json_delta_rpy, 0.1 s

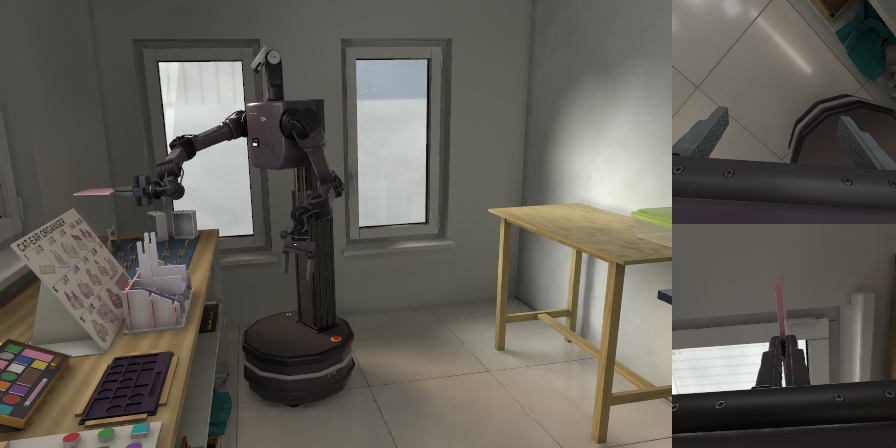R 675 -142 990, 77 -64 1, 1 0 -100, 4. L 245 371 692, 17 3 -99, 17 -99 0, 110. Base. Camera 1200 1747 1251, -62 -75 -22, -76 64 -3

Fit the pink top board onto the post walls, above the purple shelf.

{"right": {"position": {"x": 0.2, "y": -1.1, "z": -0.3}, "grip": 0.00}, "left": {"position": {"x": 0.1, "y": -0.7, "z": 0.3}}, "base": {"forward": 0.5, "left": 5.4, "turn_left": 0.1}}
